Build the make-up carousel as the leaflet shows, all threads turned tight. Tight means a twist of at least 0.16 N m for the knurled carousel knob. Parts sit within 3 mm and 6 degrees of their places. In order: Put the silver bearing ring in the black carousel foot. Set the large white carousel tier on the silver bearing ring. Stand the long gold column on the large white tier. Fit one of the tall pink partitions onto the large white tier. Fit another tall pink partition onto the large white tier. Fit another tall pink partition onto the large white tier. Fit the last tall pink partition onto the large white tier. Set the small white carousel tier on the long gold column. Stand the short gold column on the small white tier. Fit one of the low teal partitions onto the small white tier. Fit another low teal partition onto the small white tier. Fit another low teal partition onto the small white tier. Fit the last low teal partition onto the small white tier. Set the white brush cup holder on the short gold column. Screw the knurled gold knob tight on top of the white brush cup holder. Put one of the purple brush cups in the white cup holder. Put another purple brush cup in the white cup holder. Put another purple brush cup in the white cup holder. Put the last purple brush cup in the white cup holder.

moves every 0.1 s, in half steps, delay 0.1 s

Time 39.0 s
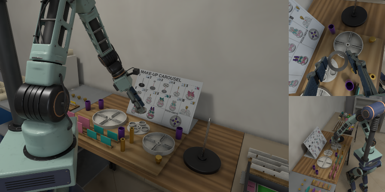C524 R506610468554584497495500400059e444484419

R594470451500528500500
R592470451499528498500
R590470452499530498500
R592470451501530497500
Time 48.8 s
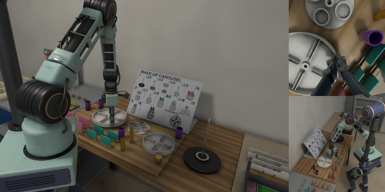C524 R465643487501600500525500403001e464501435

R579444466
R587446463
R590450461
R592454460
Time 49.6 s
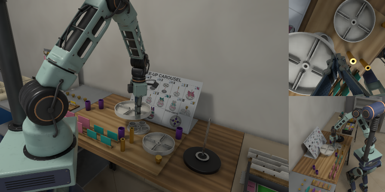C524 R503623471500600500525500403001e478493411

R596462459
R596464459500502500500
R596464460
R595464461
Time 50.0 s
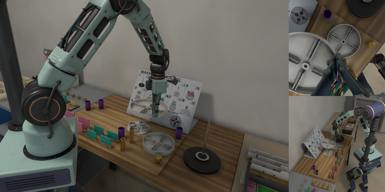C524 R524614462499600499524500403001e484493404

R592462460
R596460459
R594462460
R594462460
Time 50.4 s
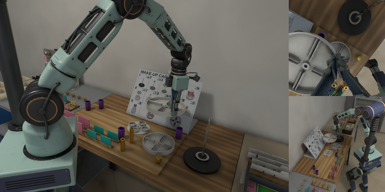C524 R545606454499600500524500403001e490497399

R594462460
R594462460
R593464462
R590464461
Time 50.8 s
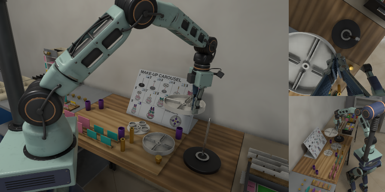C524 R566598445499600500524500403001e498504397

R570472471
R550478478
R524488491
hold
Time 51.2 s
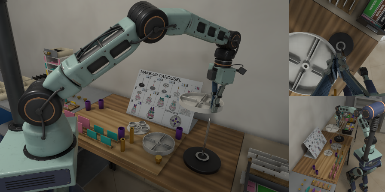C524 R580593439500600500524500403001e504510397

hold
hold
R500498500
hold
R500498487
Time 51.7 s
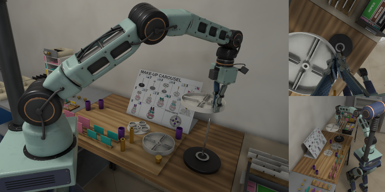C524 R580592439500600500524500403001e504510397

R501500466503500501500
R500500445
R499500429505502502500e491478449
R500500420e492480446
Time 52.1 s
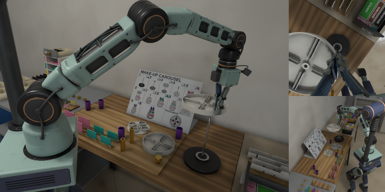C524 R580593430500600501524501403001e502507390

R500500420504500500500e490482452
R499502428503500501500e491486458
R498502436503500501500e494490465
R501506455e497494475
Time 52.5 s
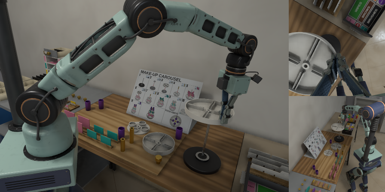C524 R580593413500600503524503403001e500503380

R499514480
R500520496
R500522500
R500520500
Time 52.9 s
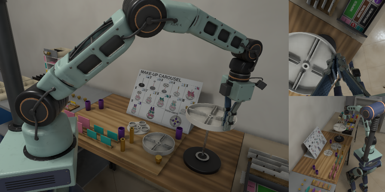C524 R580597409500600503524503403001e501504379

R500518500
R500514500
hold
hold
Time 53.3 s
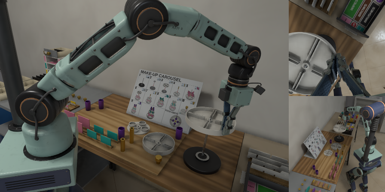C524 R581601409500600503524503403001e502505379

hold
hold
R498524501
R498552501
R500572500
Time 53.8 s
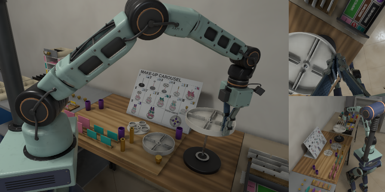C524 R580604409500600503523503403001e503506379

R500580500
R498582501
R498584501
R500582500
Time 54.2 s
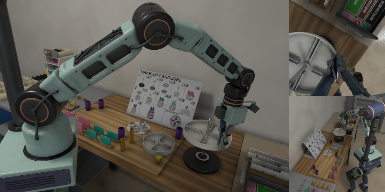C524 R580622409500600503523503403001e508513380

R500580500
R499578503
R498572501
R500552500
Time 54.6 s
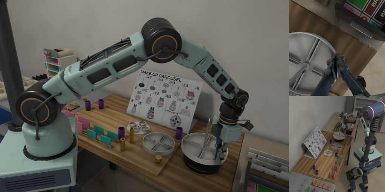C524 R580640409500600503523503403001e513522382

R500530500
R500512500
R498504501
hold
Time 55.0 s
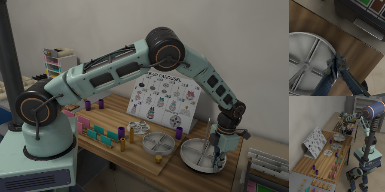C524 R581646409500600504523504403001e515524381

R498502501
R498504501498498501510
hold
hold
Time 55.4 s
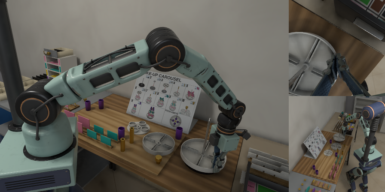C524 R580647409499600503524503403010e515525382

hold
R500496500
R498478501e493486490
R492458502
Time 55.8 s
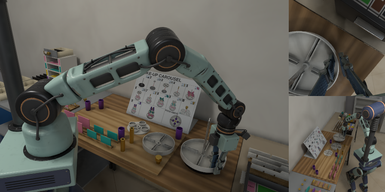C524 R580645410499600503524503403016e514523381

R468448507
R441446515
R424446521
R416448525
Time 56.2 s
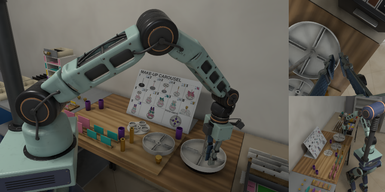C524 R569633412500600503524503403016e506510381

R413456531
R413464540498500501500
R412476549
R412488553
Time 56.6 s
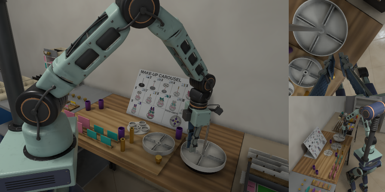C524 R549625421501600502524502403016e493496385

R414494557
R415494558
R414496561
R414496561498498501500
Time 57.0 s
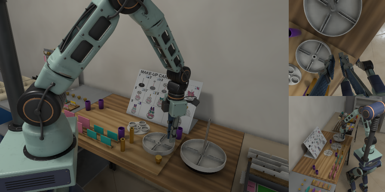C524 R530624433500600502524502403016e484490392

R417496558
R415496558
R413496559
R413496559
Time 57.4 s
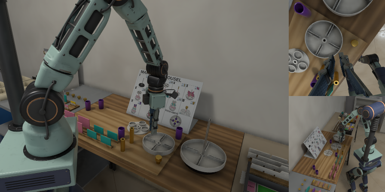C524 R511623446500600501525501403016e476487399

R417494558498500501500
R419496554e476496525
R437496544
R458498529
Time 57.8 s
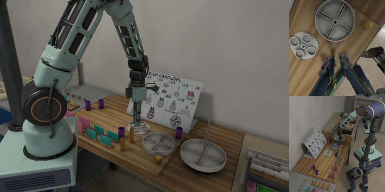C524 R494622457501600500525499403016e470486405

R478498515
R493500503
R500500500
hold
